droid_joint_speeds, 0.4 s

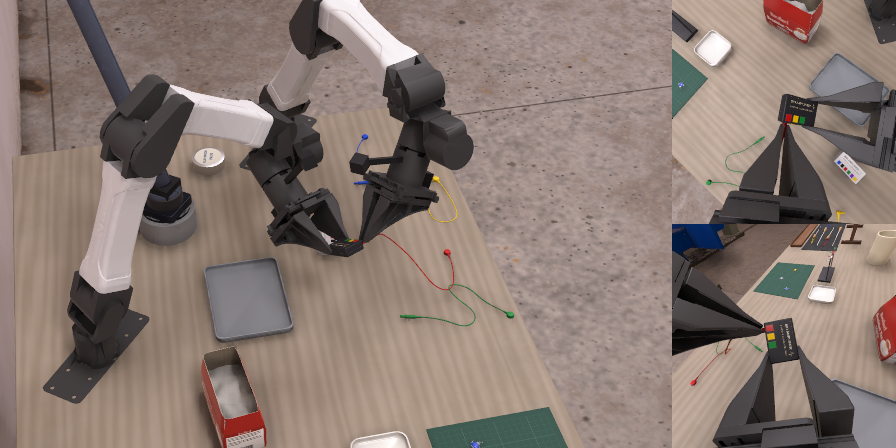R joints 67 22 102 61 150 -89, 351 -48 142, 78 -38 -50, -39 -92 8, 34. L joints 30 30 68 69 60 98, 394 -32 164, -8 -53 -84, -92 38 -15, 5. Camera 908 -1196 1311, -33 67 -66, 90 44 0

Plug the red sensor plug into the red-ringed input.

[0.00, 0.00, 0.00, 0.00, 0.00, 0.00, 0.68, 0.00, 0.01, -0.02, 0.01, 0.00, 0.00, 0.74]
